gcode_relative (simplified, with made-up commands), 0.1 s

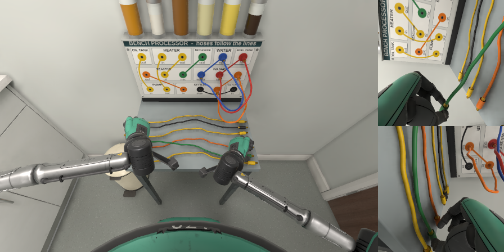R 383 -222 22, 8 -71 -70, 100 3 8, 10, tips 15 29 124, 15 64 125, 7 44 74, -10 40 66, -21 39 59. L 402 197 114, 23 63 -74, -97 19 -14, 2, tips 12 -35 124, 16 -59 126, 6 -45 63, -10 -43 57, -22 -42 52. Base. Head 0 50. Camera 103 0 578, 59 0 -80, 0 -100 0

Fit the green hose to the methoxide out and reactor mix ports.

T1 G91 G1 X-0.4 Y-0.3 Z-2.5 A0.0 B0.0 C0.0 S10.2
T2 G91 G1 X0.0 Y0.0 Z0.0 A0.0 B0.0 C0.0 S0.0
